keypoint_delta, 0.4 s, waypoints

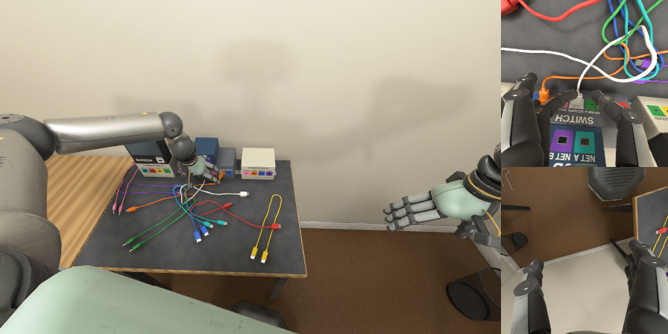R 413 425 194, 0 100 0, -97 0 26, 126, tips 0 -75 145, 23 74 147, 0 74 147, -23 74 147. L -213 624 497, 2 97 23, -100 2 0, 20, tips 0 19 144, 23 -78 146, 0 -18 146, -23 -79 144. Base. Camera 700, 0 75 67, 100 0 0

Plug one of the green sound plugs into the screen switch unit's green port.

R499500499i500500500m500500500r500500500 L453490418475502456466502512t500503500i500481488m500497501r500480488 B500500500
